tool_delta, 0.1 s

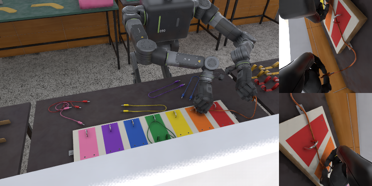R 255 721 718, -53 84 -14, 26 0 -96, 1, tips 17 34 107, 19 56 108, 6 45 63, -10 42 56, -22 42 51. L 494 641 701, 56 50 -66, 77 0 64, 1, tips 18 -34 107, 19 -55 108, 7 -45 63, -10 -43 55, -22 -42 50. Base. Camera 748, -1 65 76, 100 1 0

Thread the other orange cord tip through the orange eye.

R496498505500500500499t501506497i501494497m500499500r500500500l501499500 L500500500500500500499t500494497i501506496m500500500r500500500l500500500 B500500500
